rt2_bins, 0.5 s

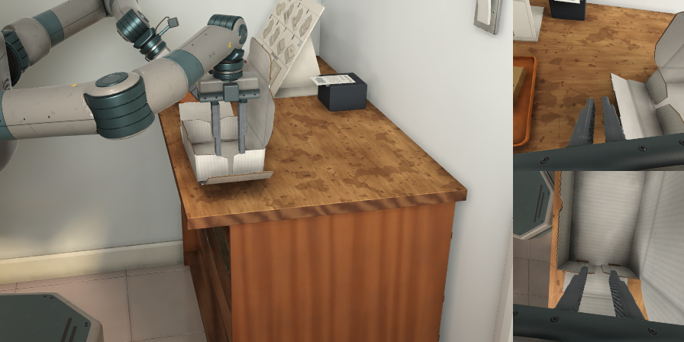R 652 -119 77, 1 0 -100, 99 17 1, 41. L 576 261 70, 67 -9 -74, 16 -95 26, 15. Base. Camera 659 -1578 682, 3 91 -41, 100 -4 0

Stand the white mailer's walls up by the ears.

0 128 128 128 128 128 128 171 129 126 127 128 128 128 226 128 128 128
